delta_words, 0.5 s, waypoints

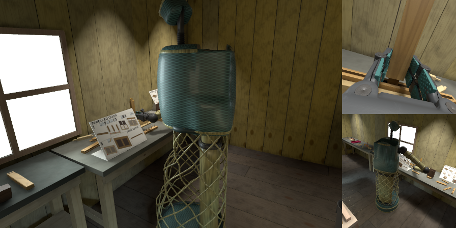R -377 593 1957, -83 -1 55, 55 -2 83, 40. Base. Camera 738, -1 29 96, 100 4 0

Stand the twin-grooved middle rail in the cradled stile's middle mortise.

R right 2 down 16 near 4 tipnear 3 tipright 1 close 10 B500500499
